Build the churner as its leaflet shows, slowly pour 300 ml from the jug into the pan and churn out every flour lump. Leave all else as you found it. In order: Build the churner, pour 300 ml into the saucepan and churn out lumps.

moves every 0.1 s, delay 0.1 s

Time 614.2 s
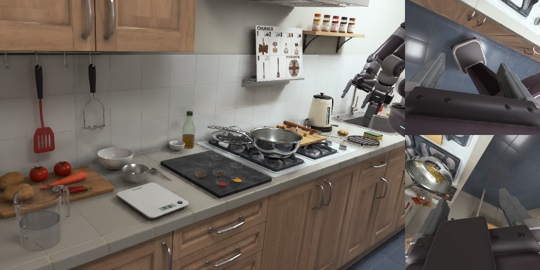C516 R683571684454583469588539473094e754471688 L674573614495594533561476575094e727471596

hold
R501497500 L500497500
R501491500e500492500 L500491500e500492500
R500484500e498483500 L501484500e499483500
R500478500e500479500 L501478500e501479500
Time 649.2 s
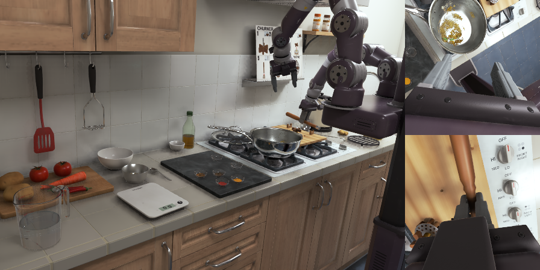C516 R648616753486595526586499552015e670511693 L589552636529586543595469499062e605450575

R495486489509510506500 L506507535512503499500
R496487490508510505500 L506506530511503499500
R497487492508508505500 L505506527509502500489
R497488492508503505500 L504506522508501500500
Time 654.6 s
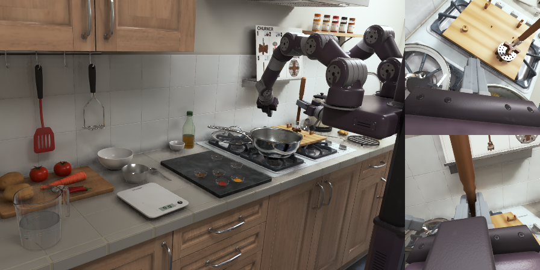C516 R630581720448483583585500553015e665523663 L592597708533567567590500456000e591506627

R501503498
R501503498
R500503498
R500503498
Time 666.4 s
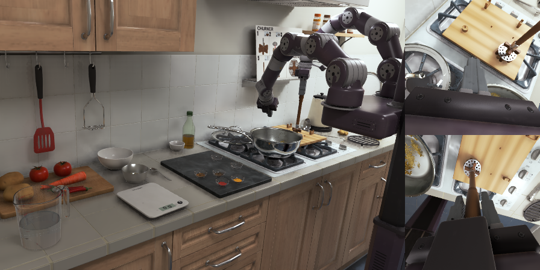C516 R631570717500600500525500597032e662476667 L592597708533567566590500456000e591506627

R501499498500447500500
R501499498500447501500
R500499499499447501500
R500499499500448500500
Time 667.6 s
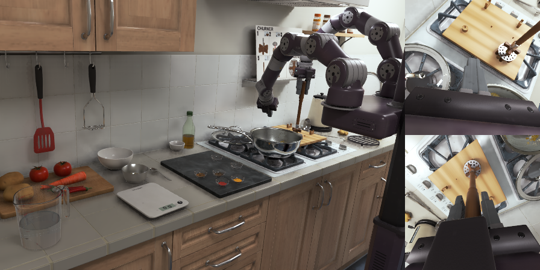C516 R631570717500600500405500468032e663476666 L592597708533567566590500456000e591506627

R500499498500500500500
R501499498500500500485
hold
hold
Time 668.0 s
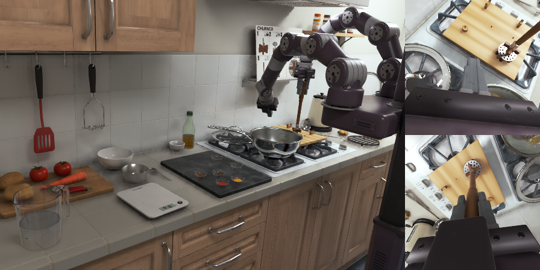C516 R631571717500600500406500467023e662476667 L592597708533567566590500456000e591506627

hold
R500499498500500500492
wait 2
R500499499500522500500
R500499499500545499500
R501499498501552499500
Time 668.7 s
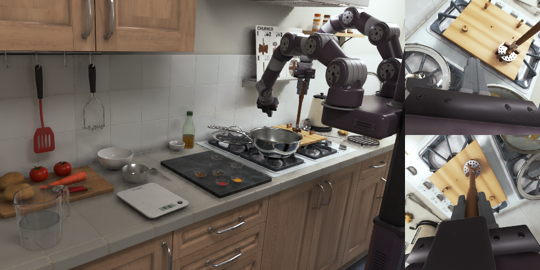C516 R631571717500600500402500481023e663476667 L592597708533567566590500456000e591506627

R501499498501553499500
R501499499501553499500
R501499499500553499500
R501499499500552499500
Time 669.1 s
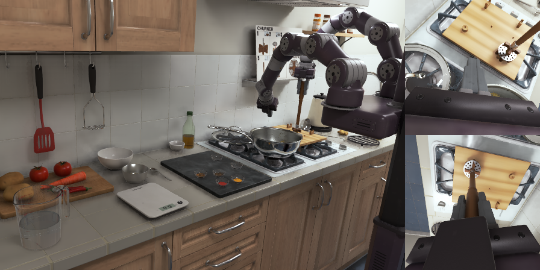C516 R631571717499600500418499557023e663476667 L592597708533567567590500456000e591506627

R501499498501552499500
R501499498501553498500
R501499499500552498500
R501499499500553499500
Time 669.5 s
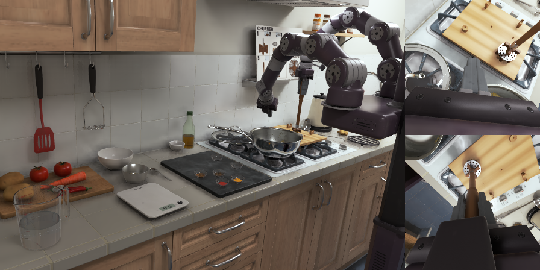C516 R631571717499600500484499599023e663476666 L592597708533567567590500456000e591506627

R501499498500553499500
R501499498500552499500
R501499498500553499500
R501499498500553499500
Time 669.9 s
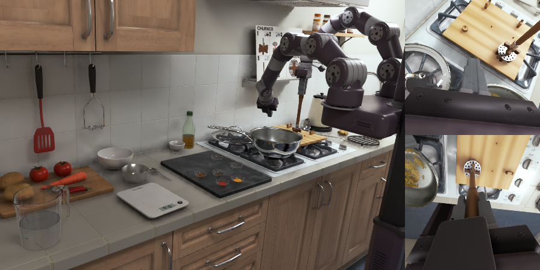C516 R631571717499600501561500579023e663476666 L592597708533567566590500456000e591506627

R501499498500552499500
R501499498499553499500
R501499498499553499500
R501499498500553499500
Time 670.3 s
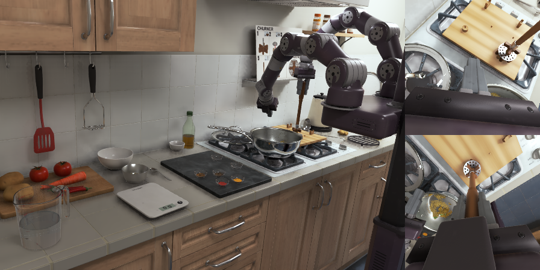C516 R631571717499600501599500510023e663476667 L592597708533567566590500456000e591506627

R501499498500552499500
R501499498500552499500
R501499498500553499500
R501499498500553499500
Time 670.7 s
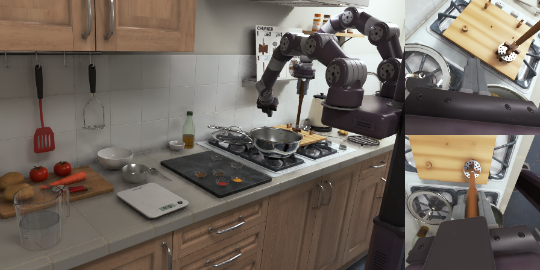C516 R631571717500600501576501435023e663476667 L592597708533567566590500456000e591506627

R501499498500553499500
R501499498500552499500
R501499498500553499500
R501499498500553499500
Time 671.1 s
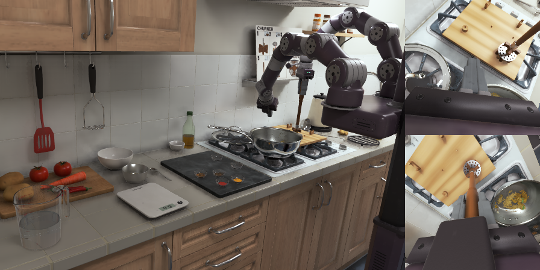C516 R631571717500600500506500400023e662476667 L592597708533567566590500456000e591506627

R501499498500550499500
R501499498500540499500
R501499498500526499510
R501499498500513499509
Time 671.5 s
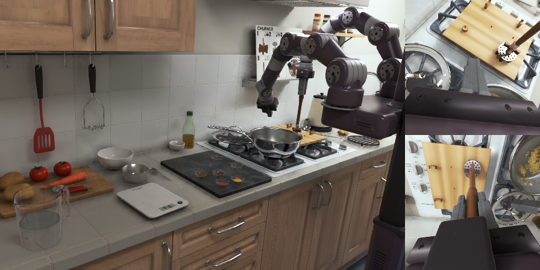C516 R631571717500600500438500421023e663476667 L592597708533567566590500456000e591506627

hold
hold
R500499499500496500500
R500499499500477500500
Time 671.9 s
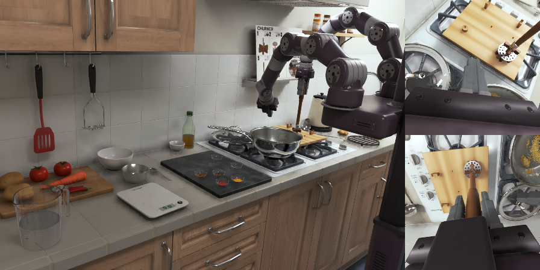C516 R631571717500600500429500429032e662476667 L592597708533567566590500456000e591506627

R500499499500458500500
R500499498500449501500
R500498498499447501500
R500498498500447500500
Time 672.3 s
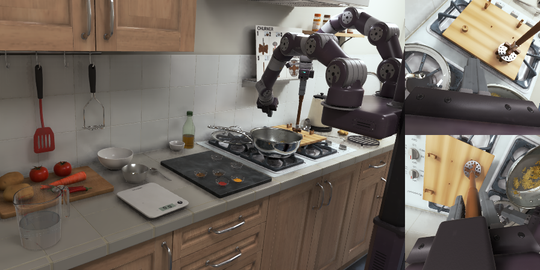C516 R631571717500600500476500403032e662476667 L592597708533567566590500456000e591506627

R500499499500448500500
R501499499499448500500
R501499499499447500500
R500499498500448500500
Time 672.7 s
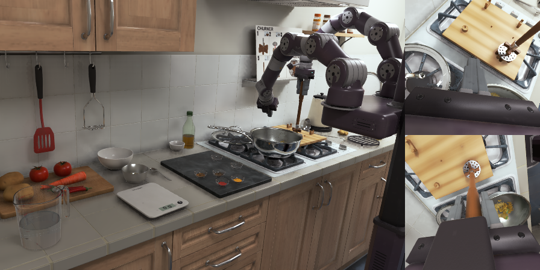C516 R631571717500600500554500416032e662476667 L592597708533567566590500456000e591506627

R500499498500447501500
R501499498499446501500
R501499498499448500500
R500499499500447500500
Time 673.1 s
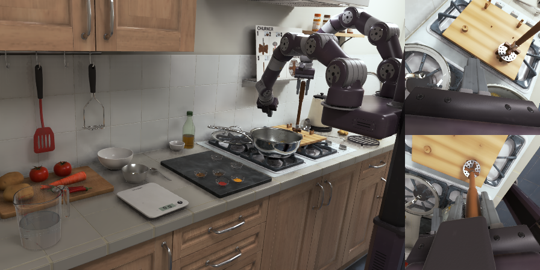C516 R631571717500600500598500481032e663476667 L592597708533567566590500456000e591506627

R500499499500447500500
R500499498500448500500
R500499498500447500500
R500499498499447500500
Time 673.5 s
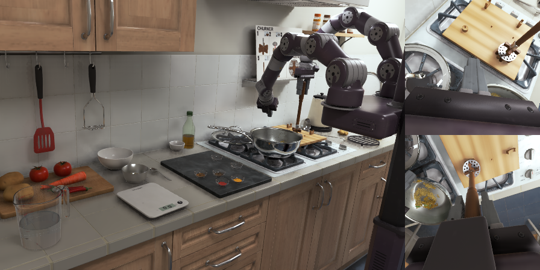C516 R631571717500600500582500558032e662476667 L592597708533567566590500456000e591506627

R501499498499448500500
R501499499500447500500
R500499499500447500500
R500499498500448500500
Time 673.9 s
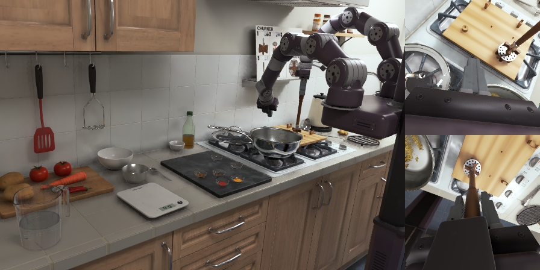C516 R631571717500600500514500599032e662476667 L592597708533567566590500456000e591506627

R500499498500448501500
R500499498500447501500
R501499499500448500500
R501499499500448500500
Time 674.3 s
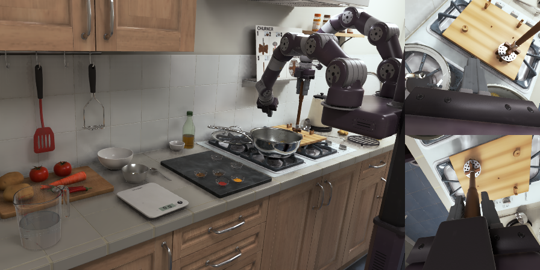C516 R631571717500600500438500578032e662476667 L592597708533567566590500456000e591506627

R500499498499447500500
R500499498499448500500
R500499499500449501500
R500498499500461501500
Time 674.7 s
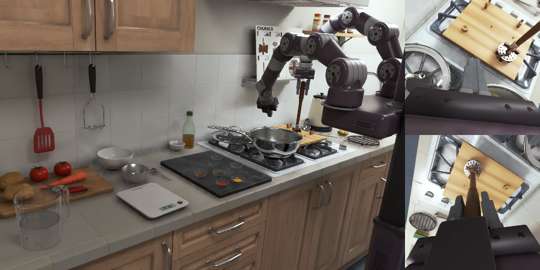C516 R631571717501600500400501510032e662476667 L592597708533567566590500456000e591506627

R501498498500474500500
R500499498500487500500
Re501505498
hold
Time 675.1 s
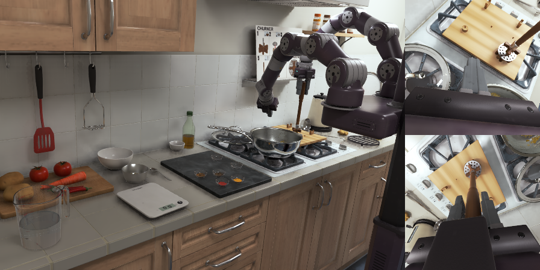C516 R631571717500600500406500467032e662476667 L592597708533567566590500456000e591506627

R501499498500500500485
R501499498
hold
hold
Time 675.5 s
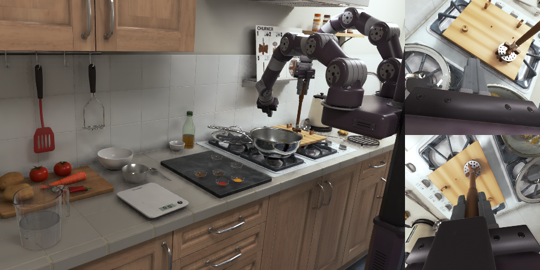C516 R631571717500600500406500467023e662476667 L592597708533567566590500456000e591506627

hold
R500499499501500500491
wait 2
R501499499501523500500
R501499499501545500500
R500499499501552499500
R500499499501553499500
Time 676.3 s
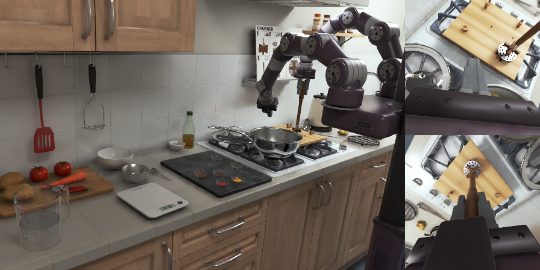C516 R631571717500600500400500500023e663476667 L592597708533567566590500456000e591506627

R501499499501553499500
R501499499501553499500
R501499498501553499500
R501499498501553498500
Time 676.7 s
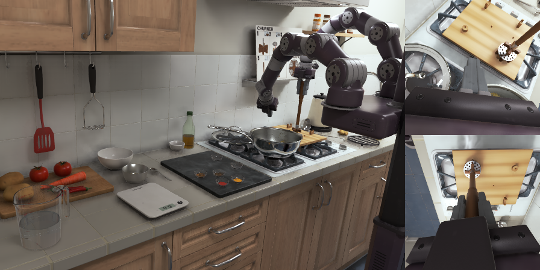C516 R631571717499600500431500572023e663476667 L592597708533567567590500456000e591506627

R501499499500552498500
R501499499500552498500
R502499498500552498500
R502499498500552499500
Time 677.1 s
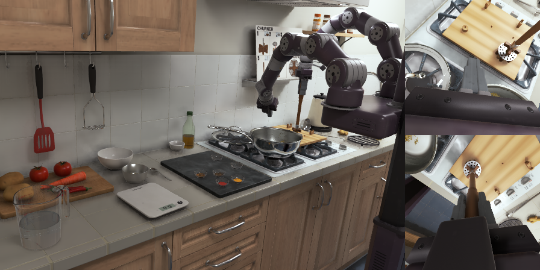C516 R631571717499600500505500600023e663476667 L592597708533567566590500456000e591506627

R502499498500553499500
R501499498500553498500
R501499498499553498500
R501499498499553499500
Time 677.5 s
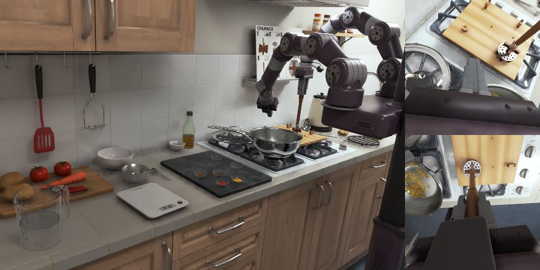C516 R631571717499600501576500565023e663476666 L592597708533567566590500456000e591506627

R501499497499553499500
R501499497500553499500
R501499497500553499500
R501499498499553499500
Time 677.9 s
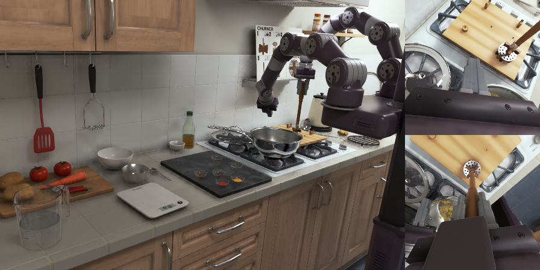C516 R631571717500600501600500490023e663476666 L592597708533567566590500456000e591506627

R501499499499553499500
R501499498500552500500
R501499498500553500500
R500499498500552499500
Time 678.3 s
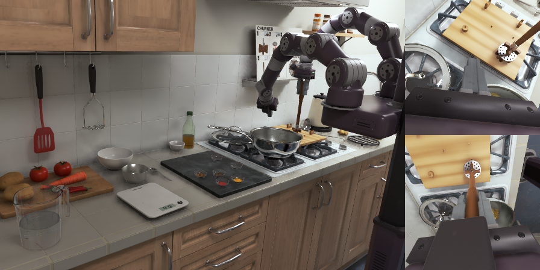C516 R631571717500600501561501421023e663476666 L592597708533567566590500456000e591506627

R500499498500553499500
R501499498500552500500
R501499499500553500500
R500499499500550499500
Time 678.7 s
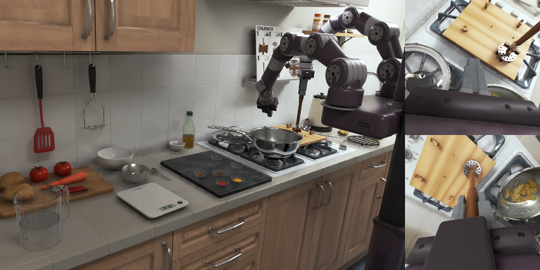C516 R631571717500600500485500401023e663476667 L592597708533567566590500456000e591506627

R500499498501540499500
R501499498501526500510
R501499499501513500509
hold
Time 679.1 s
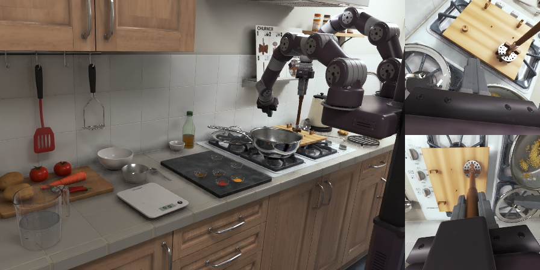C516 R631571717500600500432500426025e663476667 L592597708533567566590500456000e591506627

hold
R500499498500496500500
R500499498500477500500
R500499498500457500500
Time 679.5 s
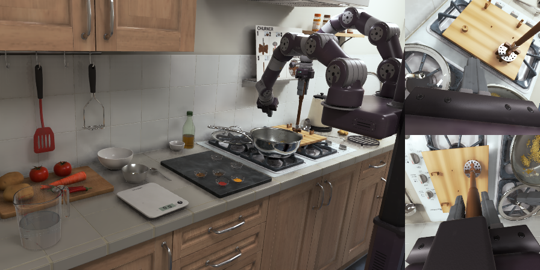C516 R631571717500600500431500428032e662476667 L592597708533567566590500456000e591506627

R500499499499449500500
R500499499499448500500
R501499499500447500500
R501499498500447500500
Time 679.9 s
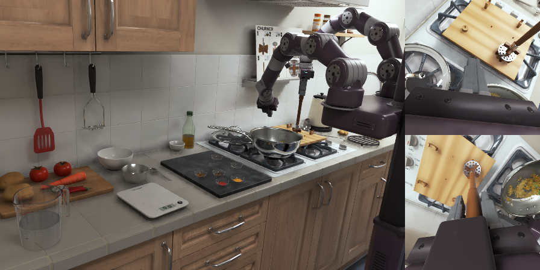C516 R631571717500600500495500400032e662476667 L592597708533567567590500456000e591506627

R500498498499448501500
R500498498499448501500
R500499499500447500500
R500499499500448500500
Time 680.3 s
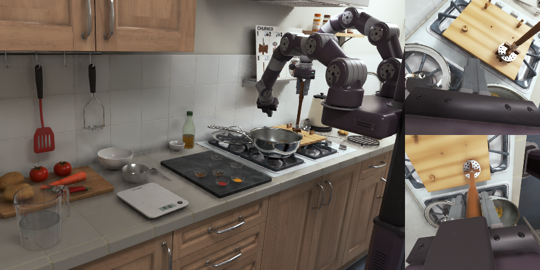C516 R631571717500600500570500428032e662476667 L592597708533567566590500456000e591506627

R500499498499447500500
R501499498499448500500
R501499499500447500500
R501499499500448501500
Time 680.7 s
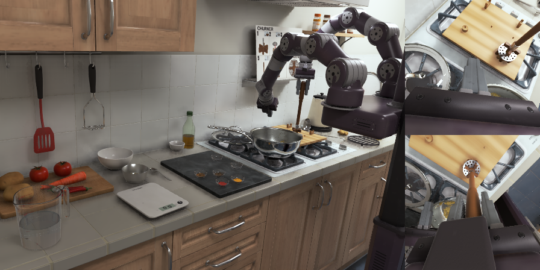C516 R631571717500600500600500501032e662476667 L592597708533567566590500456000e591506627

R500499498499447500500
R500499498500448500500
R500499498500447500500
R500499498500447500500
